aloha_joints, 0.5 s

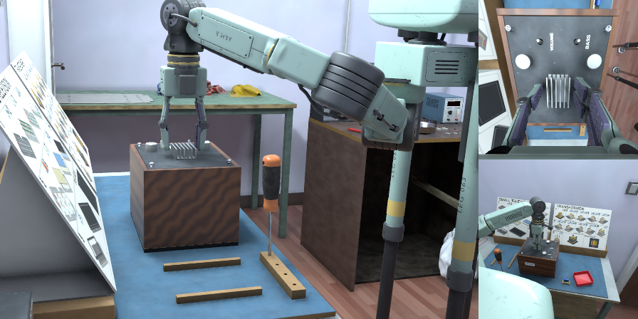R joints -54 106 70 102 69 105 33, 683 -6 200, -1 0 -100, -100 -4 1, 56. Torso joints 611. Base. Camera 868 1120 441, -25 -94 -24, -97 25 4
[-0.934, 1.854, 1.228, 1.786, 1.203, 1.829, 0.584, 0.46, 0.611, 0.000, 0.000, 0.000]

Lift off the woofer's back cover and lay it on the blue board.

[-0.940, 1.839, 1.243, 1.805, 1.218, 1.812, 0.580, 0.13, 0.611, 0.000, 0.000, 0.000]
